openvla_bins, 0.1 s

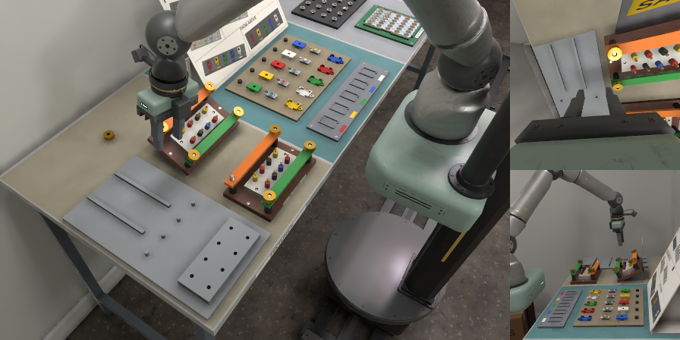R -175 -64 846, -15 70 69, 63 -47 62, 40. Base. Camera 755, 2 -64 -77

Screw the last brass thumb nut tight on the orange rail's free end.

108 117 136 132 100 107 93 128 128 128
